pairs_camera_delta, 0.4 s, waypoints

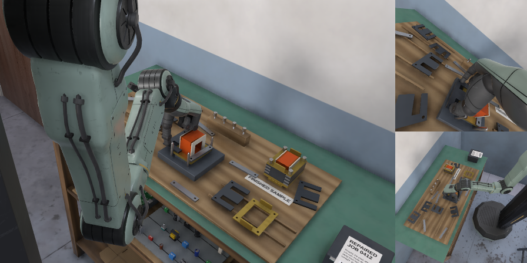R -58 8 1115, -10 79 60, 65 -41 64, 46, tips 20 11 149, 21 100 150, 8 54 76, -13 52 68. Base. Camera 744, 9 -80 -59

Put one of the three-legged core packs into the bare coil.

position x=+7 y=+5 z=-3 rotation rx=+0.0 ry=+0.1 rz=-0.1 grip=-16 thumb thumb_x=+1 thumb_y=+31 thumb_z=-4 index index_x=+2 index_y=-30 index_z=-5 middle middle_x=+0 middle_y=+0 middle_z=+0 ring ring_x=+0 ring_y=+0 ring_z=+0
